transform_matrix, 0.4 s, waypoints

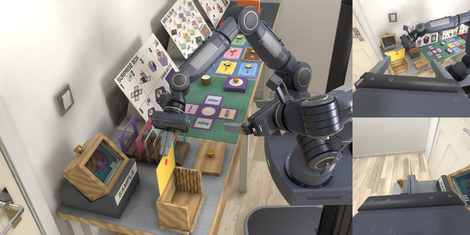R 529 227 264, 23 80 -55, 96 -27 0, 1. L 301 326 467, 60 -66 -46, -72 -69 4, 110. Base. Camera 392 1103 1072, 8 -79 -61, -100 -4 -9
right matrix: 0.149 0.962 0.230 0.529 0.530 -0.274 0.802 0.227 0.834 0.002 -0.551 0.264; gripper: 0.001
left matrix: 0.343 -0.725 0.597 0.301 -0.311 -0.688 -0.656 0.326 0.886 0.039 -0.462 0.467; gripper: 0.110
base: 0.000 0.000 0.000

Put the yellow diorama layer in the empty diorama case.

right matrix: 0.157 0.962 0.225 0.530 0.534 -0.274 0.800 0.227 0.831 -0.005 -0.557 0.200; gripper: 0.000
left matrix: 0.342 -0.725 0.598 0.301 -0.312 -0.688 -0.655 0.326 0.886 0.037 -0.461 0.467
